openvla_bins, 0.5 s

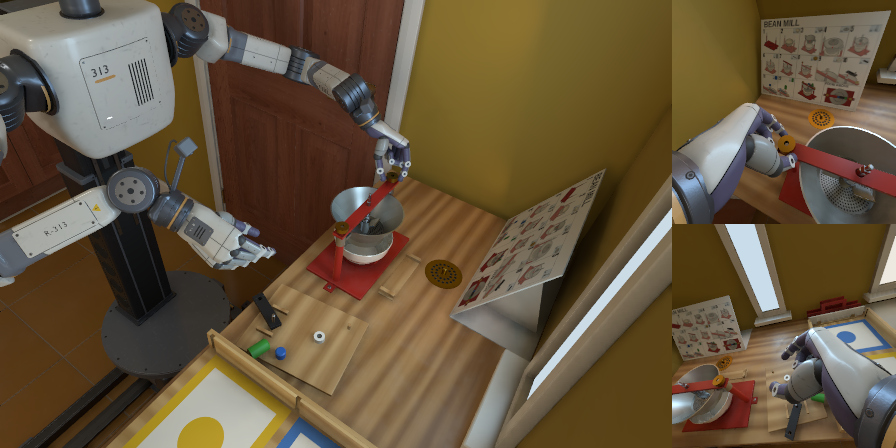R -133 31 784, 57 19 80, 59 58 -56, 25, tips 15 19 125, 15 74 125, 7 43 74, -10 40 66, -21 39 59. L 138 -119 1094, -2 96 28, -99 1 -12, 16, tips 15 -26 124, 16 -69 126, 7 -44 66, -10 -41 59, -21 -40 53. Base. Camera 1686, 8 -72 -69

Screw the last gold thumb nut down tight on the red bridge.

128 128 128 128 128 128 67 128 128 128 128 128 128 128 128 128 128 128 128 128 128 128 129 128 126 196 127 136 74 128 134 128 128 123 127 128 128 133 128 129 131 128 128 131 128 128 128
